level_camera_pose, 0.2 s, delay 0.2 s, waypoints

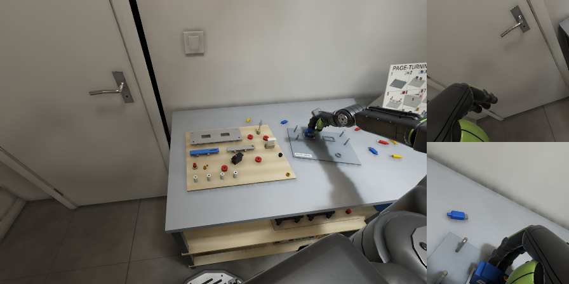R 452 525 585, -5 99 12, 17 -11 98, 16, tips 15 31 124, 24 61 125, 6 61 125, -10 43 56, -22 42 51. L -391 202 141, 0 100 0, 39 0 -92, 96, tips 15 12 123, 21 -106 124, 4 -106 125, -13 -107 122, -28 -104 102. Base. Head -23 46. Camera 577, 0 72 70, 100 0 0
R613631396495599512517489598016t500500500i500500500m500500500r500500500l500500500 L402550285500600500539500408096t500500500i500500500m500500500r500500500l500500500 B500500500 E500500

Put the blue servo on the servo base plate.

R613632396495599512517489598001t501511497i499494498m500496498r500499500l501499501 L402551285500600500539500408096
